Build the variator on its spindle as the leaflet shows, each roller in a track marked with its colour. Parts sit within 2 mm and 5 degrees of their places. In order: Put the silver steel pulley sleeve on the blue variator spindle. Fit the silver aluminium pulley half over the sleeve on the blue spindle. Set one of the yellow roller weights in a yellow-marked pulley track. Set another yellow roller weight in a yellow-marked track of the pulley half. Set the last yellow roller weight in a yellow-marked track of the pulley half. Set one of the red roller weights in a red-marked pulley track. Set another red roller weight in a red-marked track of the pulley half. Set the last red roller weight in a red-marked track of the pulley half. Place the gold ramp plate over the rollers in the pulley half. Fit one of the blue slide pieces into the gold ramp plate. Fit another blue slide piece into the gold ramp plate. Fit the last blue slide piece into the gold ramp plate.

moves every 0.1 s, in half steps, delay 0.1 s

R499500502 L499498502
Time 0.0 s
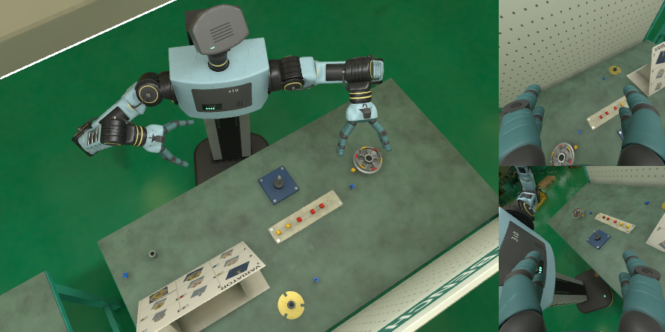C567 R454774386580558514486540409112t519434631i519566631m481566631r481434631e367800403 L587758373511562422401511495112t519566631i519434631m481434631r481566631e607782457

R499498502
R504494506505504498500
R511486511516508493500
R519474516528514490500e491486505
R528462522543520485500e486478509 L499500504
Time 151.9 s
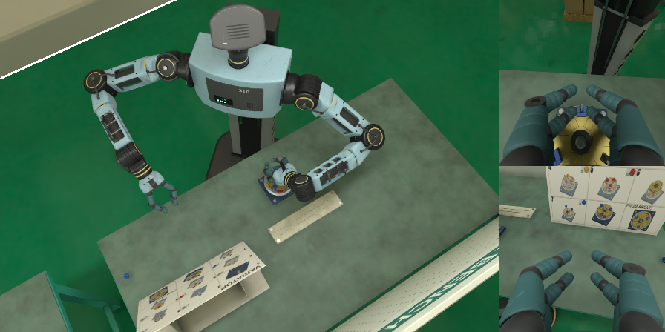C567 R433828353550564442424500435026t519479631i519521631m481521631r481479631e372794454 L525838393458565563583500556012t518514631i519486631m481486631r481514631e607809407

hold
Lm500506498r500495498
hold
hold
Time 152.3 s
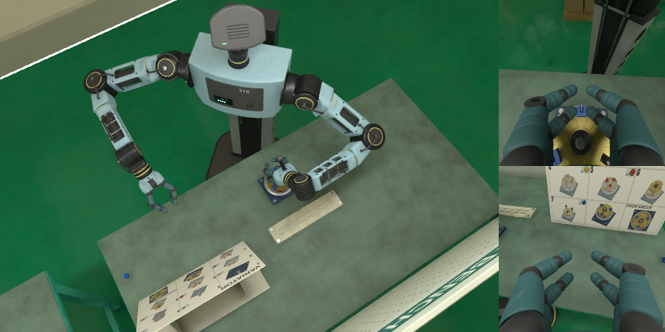C567 R433828353550564442424500435026t519479631i519521631m481521631r481479631e372794454 L525839393458566562583500556012t518514631i519486631m481486631r481514631e607809407

hold
hold
Lr500495498
L501502503
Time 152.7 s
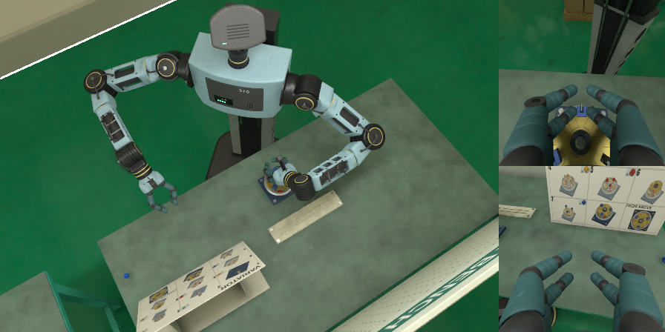C567 R433828353550564442424500435026t519479631i519521631m481521631r481479631e372794454 L525839393458566562583500556012t518514631i519486631m481486631r481514631e607809407

hold
hold
Lr500495498
hold
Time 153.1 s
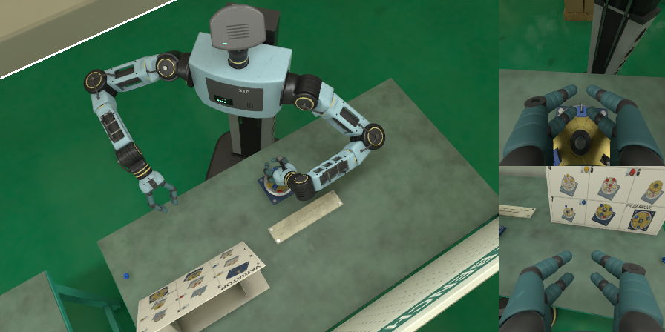C567 R433828353550564442424500435026t519479631i519521631m481521631r481479631e372794454 L525839393458566562583500556012t518514631i519486631m481486631r481514631e607809407

hold
Lt500506500i500495500m500500498r500501498
Lm500499498r500502498
Li500495500m500498498r500503498
Lm500497499r500503499
L502498501m500497500r500503501
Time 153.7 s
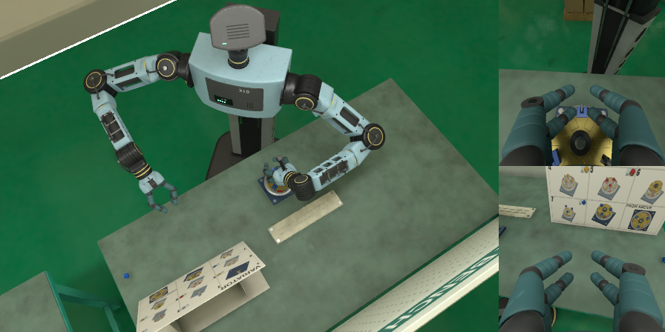C567 R433828353550564442424500435026t519479631i519521631m481521631r481479631e372794454 L525839393458566562583500556021t518519631i519482631m481485630r481516629e607809407

Lm500497501
Lm500497501r500502502
Lm500497501
Lm500497501
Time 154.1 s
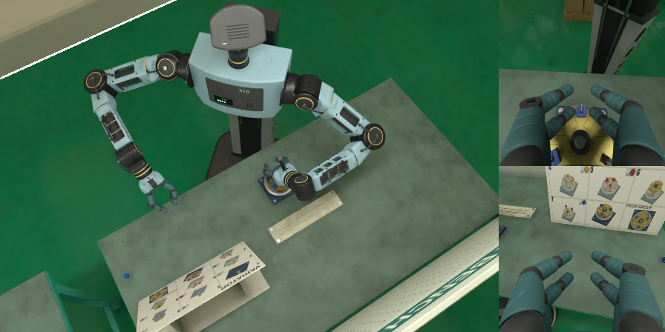C567 R433828353550564442424500435026t519479631i519521631m481521631r481479631e372794454 L525839393458566562583500556023t518520631i519481631m481482630r481519630e607809407

Lm500497501
Rt500499500i500502500m500502500r500498500 L499496502m500498501
L499474502m500498501
L500446500500496500500m500499501
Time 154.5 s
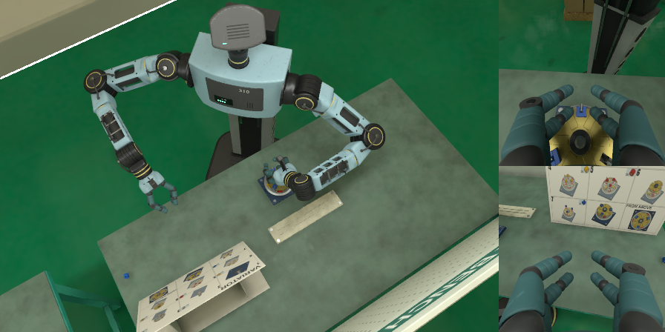C567 R433828353550564442424500435027t519479631i519521631m481521631r481479631e372794454 L525839393458566562583500556023t518520631i519480631m481480631r481520631e607809407

L506414491500480500500m500501500
L510390480500460500500
L511378472501446503500e546414529
L511374468501440503500e536442538
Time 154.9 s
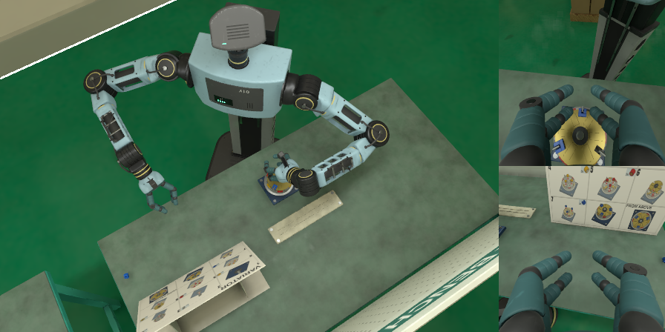C567 R433828353550564442424500435029t519478631i519523631m481523631r481477631e372794454 L525827391452566558577500564023t518520631i519480631m481479631r481520631e610802407

L511378468501440503500e520486540
L513382468501440503500
L513386468501440503500
L513388468501440503500
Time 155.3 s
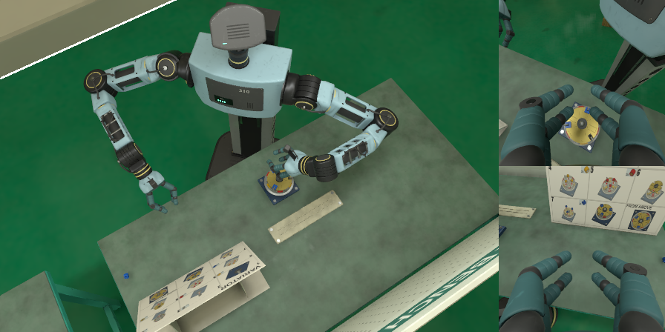C567 R433828353550564442424500435029t519478631i519523631m481523631r481477631e372794454 L527807385435566538551500586023t518520631i519480631m481480631r481520631e615796413

L513388468501440503500
L513390468501440503500
L513390468501440503500
L512390470500440504500
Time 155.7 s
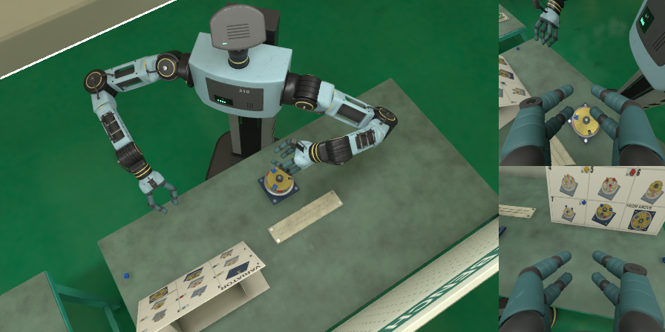C567 R433828353550564442424500435029t519478631i519523631m481523631r481477631e372794454 L529789379426566514519500598023t518520631i519480631m481480631r481520631e615796414

L512388470500440504500
L512390470499442504500
L511398472499446502500
L510410476499454502500
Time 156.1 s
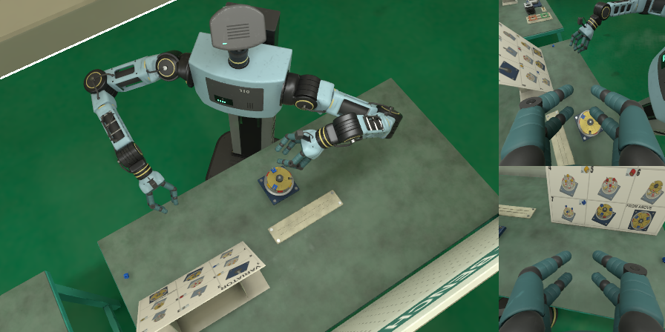C567 R433828353550564442424500435029t519478631i519523631m481523631r481477631e372794454 L531771373425565489485500599023t518520631i519480631m481480631r481520631e617787412

L506440485499468502500
L503468493
hold
hold
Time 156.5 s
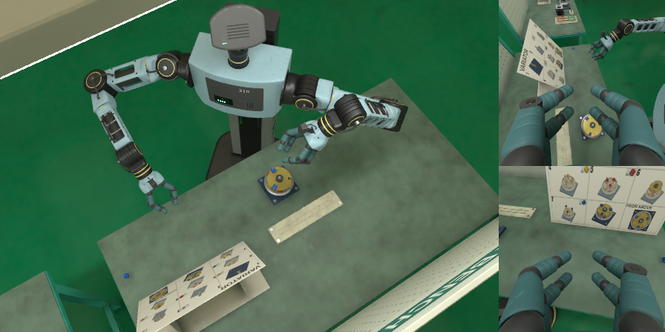C567 R433828353550564442424500435029t519478631i519523631m481523631r481477631e372794454 L532759369429565474465500594023t518520631i519480631m481480631r481520631e618778411

hold
hold
B501498504
B504494515
B509488531
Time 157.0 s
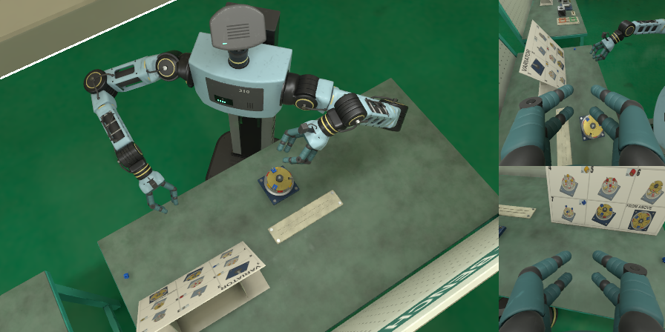C567 R434828353550564442425500434029t519478631i519523631m481523631r481477631e372794453 L533759369429564473464500593023t518520631i519480631m481480631r481520631e618778412

B514482547
B518477559
B521474567
B522472571
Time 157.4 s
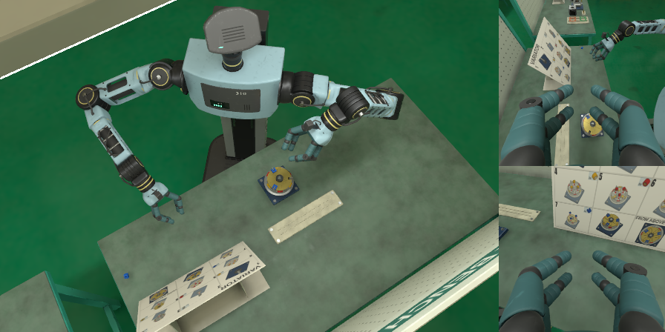C567 R440828342557564449433500425029t519478631i519523631m481523631r481477631e366794434 L536759370432564464453500588023t518520631i519480631m481480631r481520631e615777423

B522473570
B520476564
B516480553
B512484540
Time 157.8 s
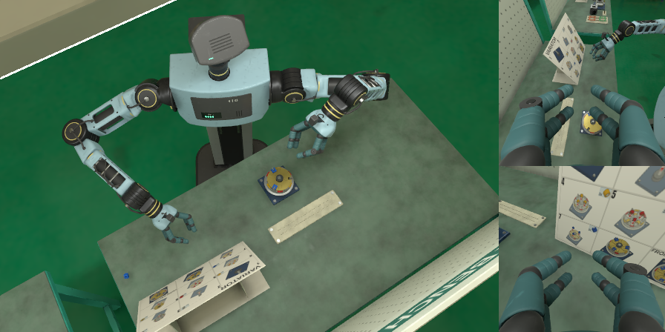C567 R453828325566564461450500414029t519478631i519523631m481523631r481477631e362794401 L541759373441565451436500577023t518520631i519480631m481480631r481520631e608778441

B507490524
hold
hold
hold
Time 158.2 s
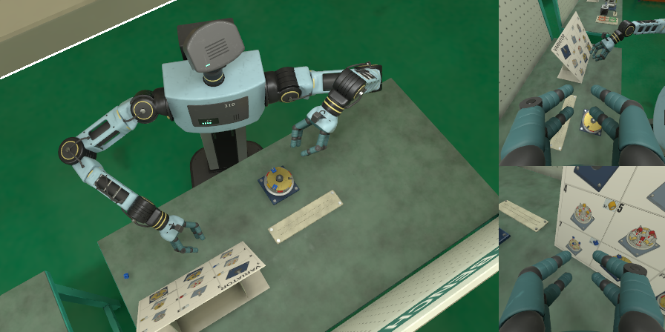C567 R459828320569564467457500410029t519478631i519523631m481523631r481477631e362793388 L543759374445565447430500572023t518520631i519480631m481480631r481520631e604778447

hold
hold
hold
hold
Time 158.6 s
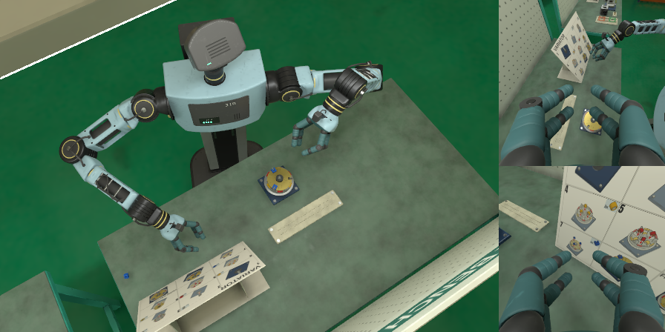C567 R459828320569564467457500410029t519478631i519523631m481523631r481477631e362794388 L543759374445564447430500572023t518520631i519480631m481480631r481520631e605778447

hold
R481502494504508506500
R459508484507518514500
R430514470514530525500
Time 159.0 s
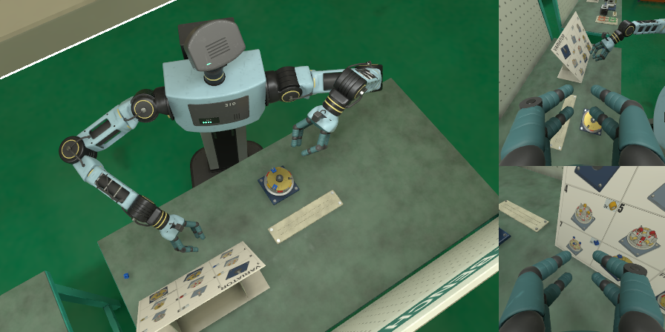C567 R458828320568565466456500410029t519478631i519523631m481523631r481477631e362793388 L543759374445564447430500572023t518520631i519480631m481480631r481520631e605778447

R409520459520540532500
R392524453526548536500
R383526447530552538500
R376528444535554537500
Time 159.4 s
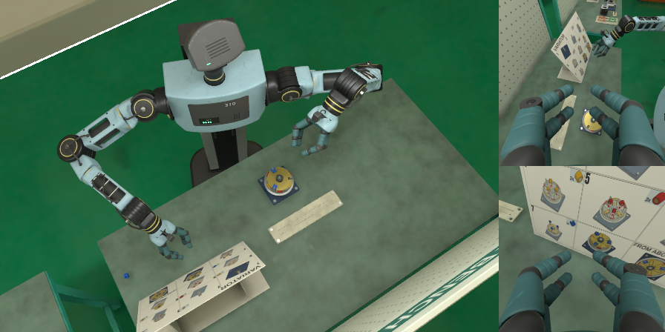C567 R445832314550578462439501421029t519478631i519523631m481523631r481477631e362791388 L543759374445564447430500572023t518520631i519480631m481480631r481520631e605778447

R374530443538556535500
R372532443541556532500
R371532444542554530500
R375532446542552525500
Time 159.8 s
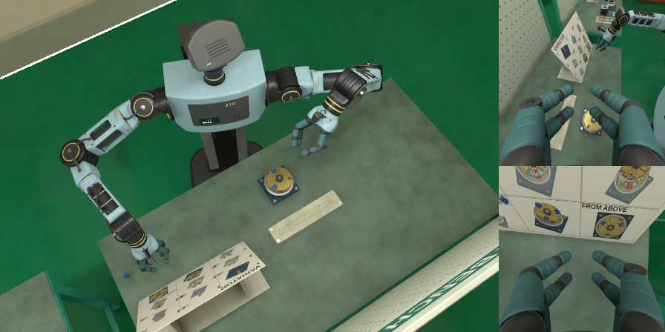C567 R423837304523592469418501443029t519478631i519523631m481523631r481477631e365792383 L543759374445564447430500572023t518520631i519480631m481480631r481520631e605778447

R378534449543550522500
R389536456540546518500e562498436
R403538463535540514500e562494441
R432538475524528510500
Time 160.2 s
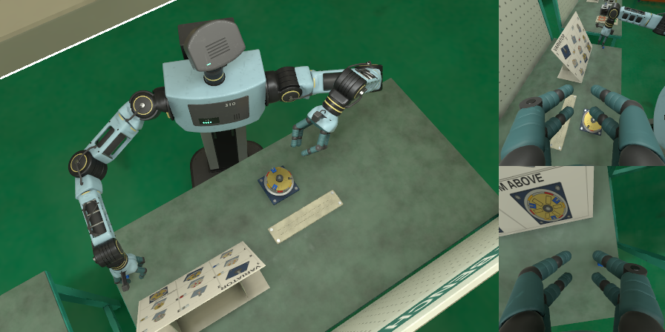C567 R403843295505599489405502469029t519478631i519523631m481523631r481477631e374793373 L543759374445565447430500572023t518520631i519480631m481480631r481520631e605778447

R462538487512516507500
R484528498505508504500
hold
hold
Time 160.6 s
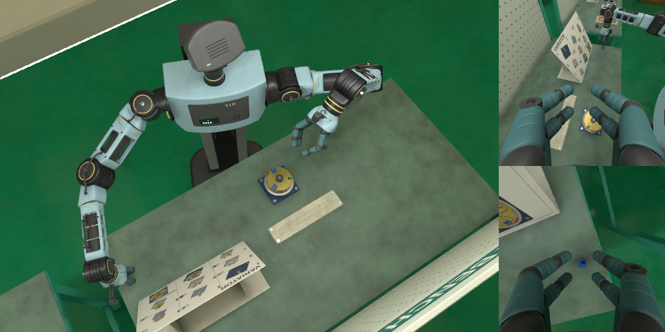C567 R394850292501600500402501481029t519478631i519523631m481523631r481477631e380793368 L543759374445565447430500572023t518520631i519480631m481480631r481520631e605778447

hold
R500500500
hold
hold
